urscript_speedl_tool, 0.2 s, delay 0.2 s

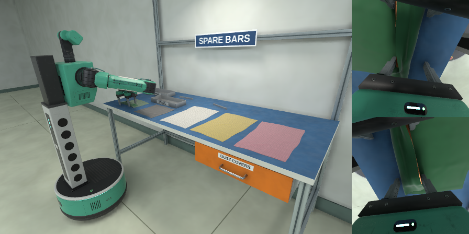R -435 514 1723, 0 100 0, 71 0 71, 60. L -533 515 1793, -1 100 0, -70 0 -71, 76. Base. Camera 1332, -2 36 93, 100 5 0

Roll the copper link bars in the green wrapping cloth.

speedl(in_tool([0.000, 0.010, -0.001, 0.00, 0.00, 0.00]), a=5) # right
rq_move(130) # right
speedl(in_tool([0.000, -0.016, 0.005, 0.00, 0.00, 0.00]), a=5) # left
rq_move(93) # left
set_base([0.000, 0.000, 0.00])
